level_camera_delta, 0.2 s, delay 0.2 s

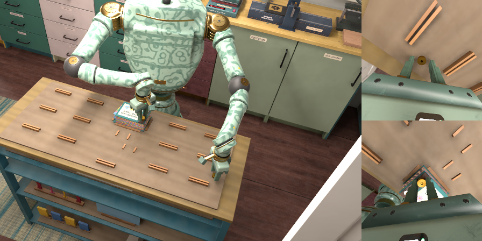R -73 1083 1056, 0 100 1, -73 0 -68, 21. L 257 1134 798, 0 100 0, -21 0 98, 39. Base. Camera 1166, 7 72 69, 100 -10 0

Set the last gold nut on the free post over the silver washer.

R500500500500500500494 L499510500500500500500 B500500500
